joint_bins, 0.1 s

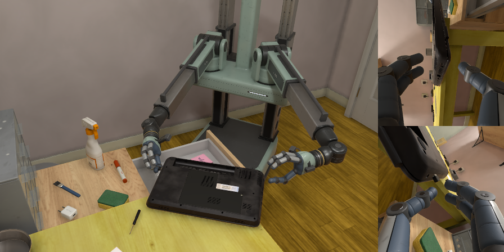R joints -4 79 267 106 -33 -82, 921 17 254, 81 58 -2, 28 -36 89, 11, tips 0 -15 146, 12 14 146, -12 14 146. L joints 36 82 260 84 -80 -97, 768 394 265, 70 -70 -12, -9 8 -99, 55, tips 0 37 146, 12 -35 147, -12 -36 147. Torso joints 373. Camera 1652 529 1000, -74 -38 -55, -46 89 1

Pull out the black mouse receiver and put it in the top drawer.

128 128 128 128 128 128 24 128 128 128 128 128 128 128 128 128 125 128 129 128 131 128 92 128 128 128 128 128 128 128 128 128 128
